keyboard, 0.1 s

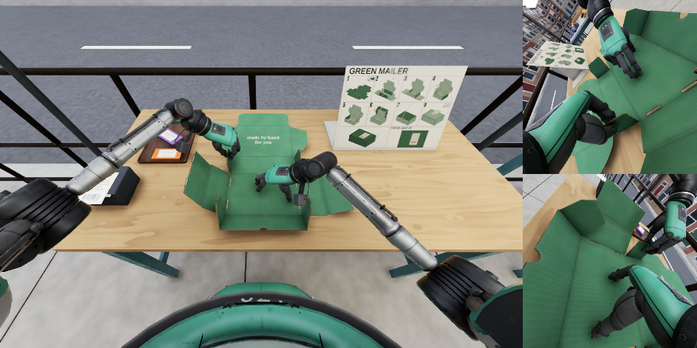R 43 538 320, -1 100 2, -91 -2 42, 96, tips 15 -10 124, 24 101 126, 6 104 124, -10 41 65, -21 39 59. L -114 482 444, -1 99 17, -100 -1 -2, 0, tips 15 -39 124, 24 -52 125, 7 -52 125, -10 -40 62, -21 -40 56. Base. Head 0 49. Camera 553, 0 80 60, 100 0 0

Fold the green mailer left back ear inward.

R> x1 L> r2 s8 i1 ring 0 0 -1
